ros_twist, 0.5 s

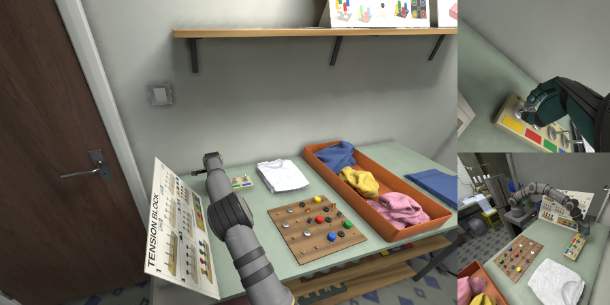R 702 29 871, 0 0 -100, 98 -20 0, 21, tips 13 22 104, 20 55 105, 5 56 105. Base. Camera 26 135 1482, 80 -22 -56, -27 -96 0

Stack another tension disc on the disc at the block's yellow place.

twist: {linear: {x: 0.000, y: -0.001, z: -0.004}, angular: {x: 0.00, y: 0.00, z: 0.00}}
gripper: {position: 0.006}
thumb: {thumb_x: 0.000, thumb_y: 0.000, thumb_z: 0.000}
index: {index_x: 0.000, index_y: 0.000, index_z: 0.000}
middle: {middle_x: 0.000, middle_y: 0.000, middle_z: 0.000}
cmd_vel: {linear: {x: 0.000, y: 0.000}, angular: {z: 0.000}}
